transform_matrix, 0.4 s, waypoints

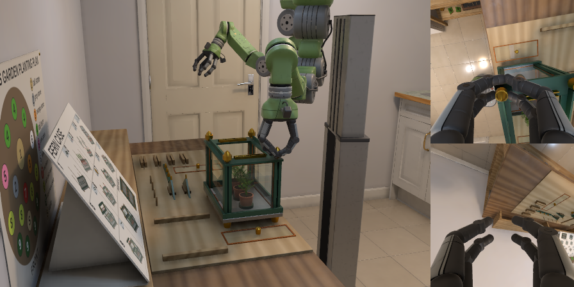R 499 -350 329, 49 41 -77, -64 77 0, 32, tips 18 -24 146, 18 25 147, -18 24 147, -18 -24 147. L 236 633 218, 0 4 -100, 100 8 0, 0, tips 18 8 141, 18 -1 138, -18 -17 145, -18 16 145. Base. Camera 374 1716 550, 3 -96 -27, -100 -3 -1
right matrix: -0.587 -0.641 0.494 0.499 -0.493 0.768 0.410 -0.350 -0.642 -0.003 -0.767 0.329; gripper: 0.032; thumb: 0.018 -0.024 0.146; index: 0.018 0.025 0.147; middle: -0.018 0.024 0.147; ring: -0.018 -0.024 0.147
left matrix: -0.084 0.996 0.000 0.236 0.996 0.084 0.039 0.633 0.039 0.003 -0.999 0.218; gripper: 0.000; thumb: 0.018 0.008 0.141; index: 0.018 -0.001 0.138; middle: -0.018 -0.017 0.145; ring: -0.018 0.016 0.145
base: 0.000 0.000 0.000

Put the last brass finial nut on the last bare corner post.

right matrix: -0.588 -0.641 0.493 0.499 -0.493 0.768 0.410 -0.349 -0.641 -0.002 -0.767 0.329; gripper: 0.033; ring: -0.018 -0.025 0.147
left matrix: -0.086 0.996 0.000 0.236 0.996 0.086 0.039 0.633 0.039 0.003 -0.999 0.218; gripper: 0.022; thumb: 0.018 0.021 0.145; index: 0.018 -0.018 0.146; middle: -0.018 -0.015 0.145; ring: -0.018 0.014 0.145
